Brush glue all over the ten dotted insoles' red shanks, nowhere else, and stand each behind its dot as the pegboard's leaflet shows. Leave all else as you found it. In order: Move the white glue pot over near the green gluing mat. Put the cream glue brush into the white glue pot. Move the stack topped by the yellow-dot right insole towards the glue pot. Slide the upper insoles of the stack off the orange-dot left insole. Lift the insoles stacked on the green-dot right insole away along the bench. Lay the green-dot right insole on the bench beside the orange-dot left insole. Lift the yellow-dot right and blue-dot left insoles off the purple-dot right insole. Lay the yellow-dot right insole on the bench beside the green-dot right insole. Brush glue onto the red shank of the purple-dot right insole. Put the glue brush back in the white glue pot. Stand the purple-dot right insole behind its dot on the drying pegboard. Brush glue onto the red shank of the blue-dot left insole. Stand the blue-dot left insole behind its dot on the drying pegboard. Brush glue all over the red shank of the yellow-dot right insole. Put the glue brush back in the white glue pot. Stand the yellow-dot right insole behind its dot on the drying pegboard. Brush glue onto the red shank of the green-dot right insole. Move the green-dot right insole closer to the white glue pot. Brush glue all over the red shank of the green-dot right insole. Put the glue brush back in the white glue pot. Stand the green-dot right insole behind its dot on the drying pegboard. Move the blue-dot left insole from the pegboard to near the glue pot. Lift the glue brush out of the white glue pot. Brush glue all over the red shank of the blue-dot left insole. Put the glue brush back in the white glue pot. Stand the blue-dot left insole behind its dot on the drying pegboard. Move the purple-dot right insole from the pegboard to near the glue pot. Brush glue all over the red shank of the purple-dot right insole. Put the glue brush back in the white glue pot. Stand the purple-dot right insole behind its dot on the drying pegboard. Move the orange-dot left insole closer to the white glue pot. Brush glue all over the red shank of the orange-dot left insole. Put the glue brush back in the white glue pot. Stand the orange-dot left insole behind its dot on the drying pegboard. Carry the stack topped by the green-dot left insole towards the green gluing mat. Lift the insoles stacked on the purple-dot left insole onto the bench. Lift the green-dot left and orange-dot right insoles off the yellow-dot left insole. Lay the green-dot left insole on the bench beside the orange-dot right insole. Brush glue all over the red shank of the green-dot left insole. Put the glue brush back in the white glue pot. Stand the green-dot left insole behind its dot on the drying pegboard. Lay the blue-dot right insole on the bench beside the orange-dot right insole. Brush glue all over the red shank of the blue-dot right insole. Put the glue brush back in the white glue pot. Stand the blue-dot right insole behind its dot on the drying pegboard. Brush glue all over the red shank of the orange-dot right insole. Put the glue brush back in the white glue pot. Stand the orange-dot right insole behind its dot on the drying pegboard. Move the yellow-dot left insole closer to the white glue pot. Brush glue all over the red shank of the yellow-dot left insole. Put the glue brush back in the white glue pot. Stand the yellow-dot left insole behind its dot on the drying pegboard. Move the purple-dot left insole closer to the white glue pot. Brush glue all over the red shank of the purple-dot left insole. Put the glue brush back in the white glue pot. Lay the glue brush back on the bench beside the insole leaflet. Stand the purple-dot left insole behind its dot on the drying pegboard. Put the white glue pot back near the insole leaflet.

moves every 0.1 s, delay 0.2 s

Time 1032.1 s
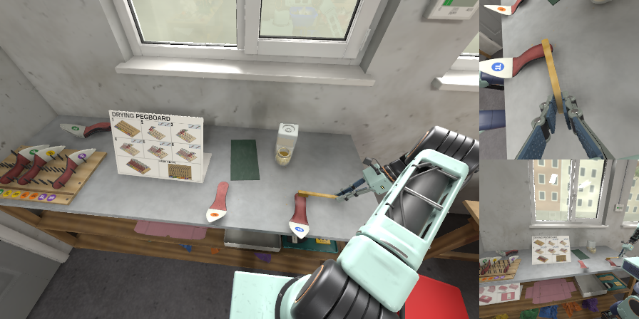C549 R611687358436576494519523595013e606577316 E506549

R494489469502500499500
R493494466501499500500e504473483
R496500481
R500503499499500500500
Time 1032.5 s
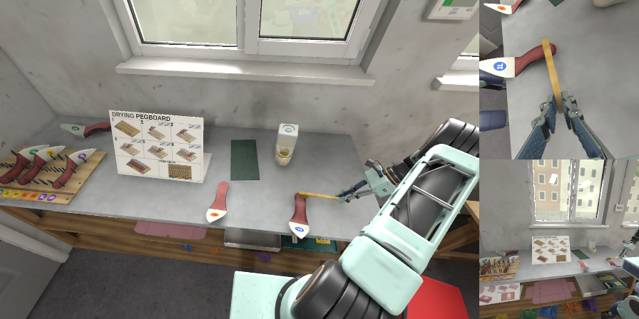C549 R610684353437578498520519596013e606568313 E506549

R502505513497500500500
R503505518497500500500
R504504520497500500500
R504504519498500499500
